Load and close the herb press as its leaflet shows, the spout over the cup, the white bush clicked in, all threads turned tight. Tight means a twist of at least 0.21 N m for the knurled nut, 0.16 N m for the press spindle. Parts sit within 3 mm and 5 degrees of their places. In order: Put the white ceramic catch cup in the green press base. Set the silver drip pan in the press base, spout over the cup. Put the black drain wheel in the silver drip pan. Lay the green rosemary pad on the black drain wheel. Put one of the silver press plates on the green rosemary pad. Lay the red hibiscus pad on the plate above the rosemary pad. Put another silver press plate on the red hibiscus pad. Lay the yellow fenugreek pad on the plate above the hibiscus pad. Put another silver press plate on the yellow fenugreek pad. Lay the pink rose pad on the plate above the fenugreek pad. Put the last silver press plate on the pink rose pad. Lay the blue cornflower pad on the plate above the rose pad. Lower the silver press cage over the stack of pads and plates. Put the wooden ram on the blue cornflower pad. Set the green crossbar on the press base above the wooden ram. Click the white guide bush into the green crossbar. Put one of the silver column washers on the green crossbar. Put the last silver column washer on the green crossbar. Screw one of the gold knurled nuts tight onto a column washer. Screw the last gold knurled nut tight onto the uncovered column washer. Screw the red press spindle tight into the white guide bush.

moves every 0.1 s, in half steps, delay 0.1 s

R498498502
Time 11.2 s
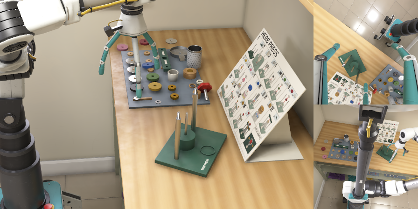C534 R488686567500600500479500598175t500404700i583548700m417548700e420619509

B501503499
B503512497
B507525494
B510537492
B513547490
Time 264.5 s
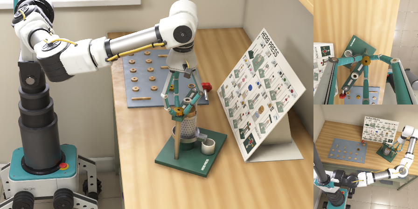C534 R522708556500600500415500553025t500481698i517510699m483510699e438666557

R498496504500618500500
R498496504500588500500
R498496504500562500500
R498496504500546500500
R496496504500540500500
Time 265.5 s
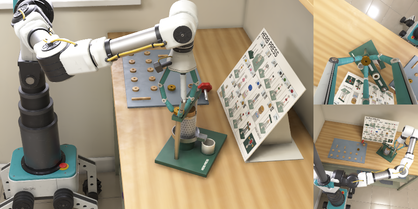C534 R522708556500600500492500600025t500481698i517509699m484510699e438666557

R498496504498538500500
R498496504498538500500
R498496504500538500500
R498496502500538500500
R496496502500538500500
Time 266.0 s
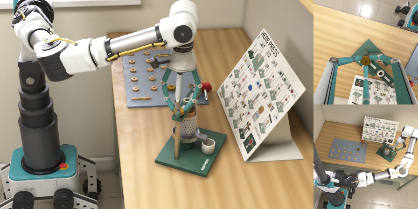C534 R522708556500600500519500598025t500481699i517509699m484510699e438666557

R496496504500538500500i469485487m526481488
R496496504500538498500
R498496504500538498500
R498496504500538500500
R498496504500538500500
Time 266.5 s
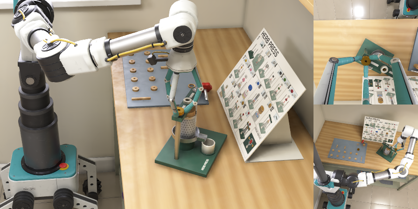C534 R522708556500600500544500590025t500481699i517509699m484510699e438666556

R498496504500538500500
R496496502500540500500
R496496502500536500500t500522493i468487486m524480488
R496496504500528500500
R498496504500520500500
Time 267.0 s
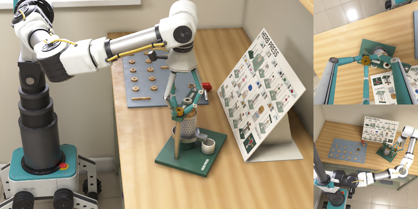C534 R522708556500600500566500575025t500481699i518508699m485511699e438666557

R498496504500516500500
R498496504500514500500
R496496504500514500500
R496496504500512500500i467488486m523478487
R496496504500514500500
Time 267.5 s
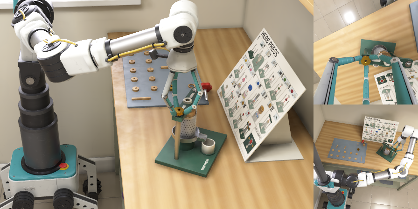C534 R522708556500600500574500567025t500481699i518508699m485511699e438666557

R498496504500514500500
R498496504500514500500
R496496504500514500500
R496496504500514498500t501521493i466490486m523477488
R496496504500514498500
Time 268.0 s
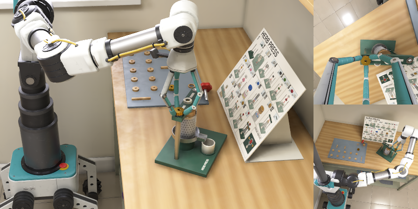C534 R522708556499600500580500560025t500481699i518508699m485511698e438666557

R496496504500514500500
R498496504500514500500
R496496504500500500500
Rt501521493m522476488
hold
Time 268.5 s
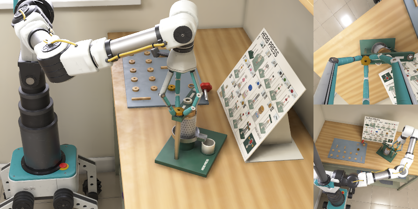C534 R522708556500600500584500555025t500481699i518508699m484510699e438666557

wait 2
Rt501520493i469488487m524481488
Rt500510497i484495495m511489495
Rt500499500i500500501m500499500
Ri501501500m499500500
Rt500499500i501501500m499500500
R498498502t500498500i501501500m499500500
Rt500497500i502502500m498501500
Rt500497500i503502500m497501500
hold
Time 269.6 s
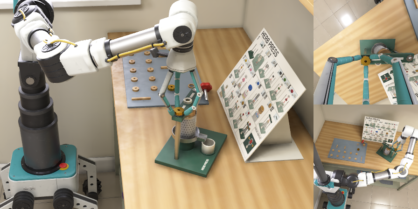C534 R522708556500600500583500556032t500477699i520510700m481512699e438666557

Rt500499500i502502500
Rt500499500m499500500
R498480502m499500500
R498454502
R497436516500480500500t500497501i502501500m497501500
R496436540500450500500
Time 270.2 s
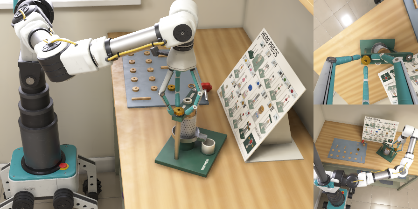C534 R522705556500600501583500556039t500474699i523513700m478513699e439665557

R495456564498424500500t500498500m498501500
R496480586498408500500
R496500598500402500500
R498512604500400500500e508500504
R496518606502400500500
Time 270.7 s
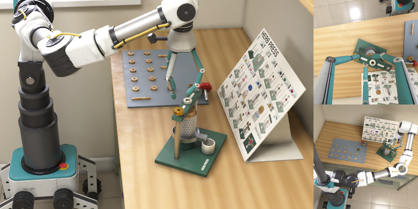C534 R522698568500600500547500588043t500472699i525514700m475514699e441663559

R496518608502398500500
R496518608502398500500
R496520606500398500500
R496526604500400500500
R496532602502400500500
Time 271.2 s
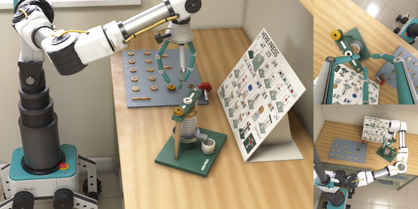C534 R522703590500600500477500597043t500472699i525514700m475514699e445663560

R496540600502400500500e523502513
R498546598502400500500
R496550594500398500500
R496552594500398500500
R496554592500398500500
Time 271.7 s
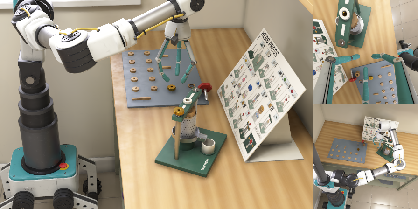C534 R522711610500600500419500558043t500472699i525514700m475514699e450663564

R496552592502400500500
R496552592502400500500e535510521
R496552594502400500500e539508528
R496554594502400500500e537508528
R496554594502398500500
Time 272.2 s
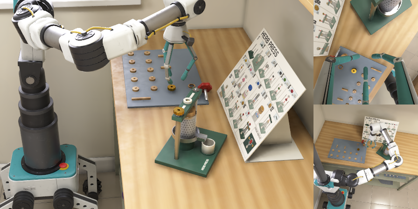C534 R522723628500600500400500491043t500472699i525514700m475514699e458665569

R496552592500398500500
R496552592500398500500
R496552592502400498500
R496554592502400500500
R496550586502400498500e542514544
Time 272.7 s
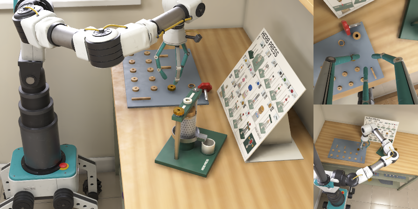C534 R522734647499600499431499428043t500472699i525514700m475514699e468667577

R497542574500398500500
R496530554500418500500
R497516530500450500500
R497504514
hold
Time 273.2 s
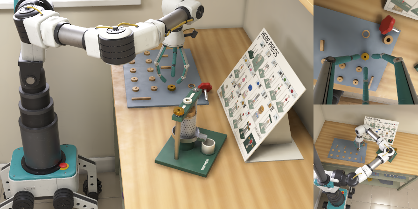C534 R522742660500600499486499401043t500472699i525514700m475514699e476669585

hold
R498498502
R498502502
R498520502
R498538502
R498548502
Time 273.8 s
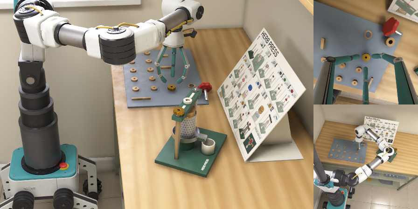C534 R522744661500600500489500401043t500472699i525514700m475514699e476671585

R498544502
R498528502502498498500
R498514502t500503500i496498500m503499500
Rt500504500i495497500m504498500
R498500502500500500500t500504500i495497500m504498500
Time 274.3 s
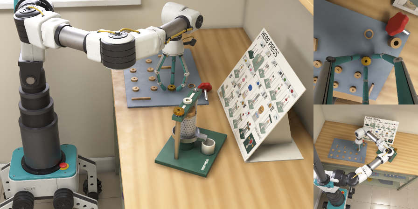C534 R522751661500600500489500401042t500472699i524513700m476514699e476673585

Rt500504500i495497500m504498500
Rt500504500i495497500m504498500
Rt500504500i495497499m504498500
Rt500504500i499500499m500501500
Rt500501500i496499499m503499499
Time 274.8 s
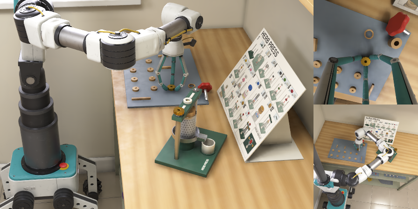C534 R522752661500600500489500401029t500479699i518509700m480511700e476674585

Rt500507498i488494496m511494496
Rt500512496i480489493m519488493
Rt500515494i477487491m523487491
R498498500t500515495m522488492
R498498498
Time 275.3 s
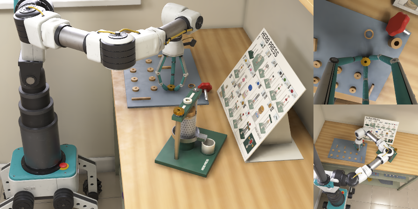C534 R522752661500600500489500401026t500481699i516509699m481511699e476674585

Rt500514496
hold
hold
R496494502
R496472502
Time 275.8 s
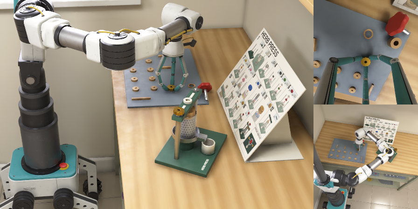C534 R522752660500600500489500401026t500481698i516509699m481511699e476674585

R498446500500498500500
R500424490500486500500
R503416476500472500500
R508420454500460500500
R513430436500456500500
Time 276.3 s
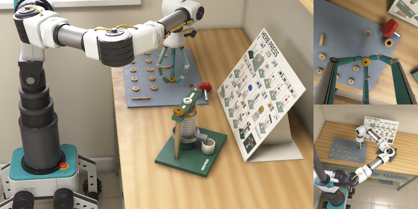C534 R522740658500600500498500400026t500481698i516509699m481511699e475670583

R515438425498454500500e465484465
R515442421498452500500e463482464
R515442421500452500500
R515444421500452500500i478489492m523488492
R517444419500452500500
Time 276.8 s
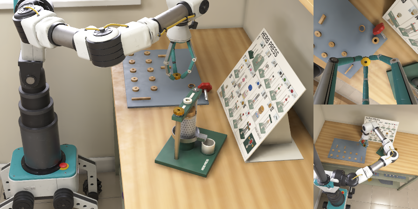C534 R526728642500600500531500405026t500481698i516509699m481511699e468667577

R517444419498452500500
R515444419498452500500
R515444421498452500500
R515442419500452500500
R515442421500452500500
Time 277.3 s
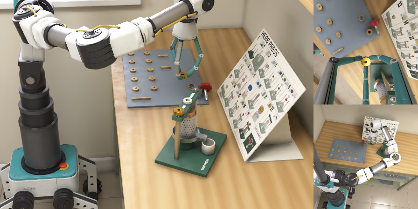C534 R530717625500600500561500421026t500481698i516509699m482511699e462665572

R515444419500454500500
R515444419498452500500
R515444421498452500500
R515444421498452498500
R517446419498452498500e490480498
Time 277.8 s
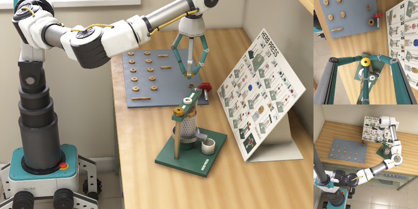C534 R534705607500600500585500448026t500482698i516509699m482511699e458662569

R515448419500452500500
R513456424500452500500
R511464438498456500500
R508476460498468500500
R503484480t500513496i477490491m522487491
